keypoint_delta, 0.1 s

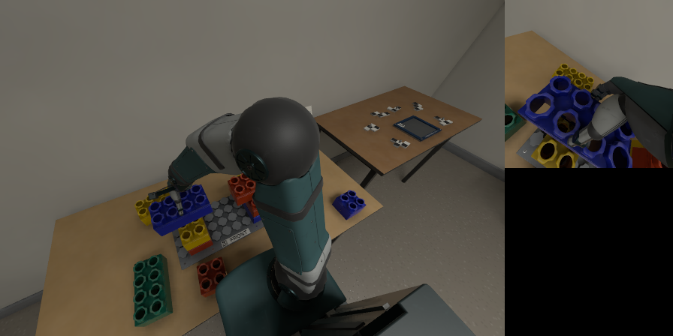R -276 598 350, -9 96 -28, -51 20 84, 83, tips 15 -2 125, 21 96 126, 4 97 126. Base. Camera 856, 0 75 66, 100 0 0

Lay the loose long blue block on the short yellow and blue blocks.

R503499505494503512510498487t500515502i500488501m500494500 B500500500
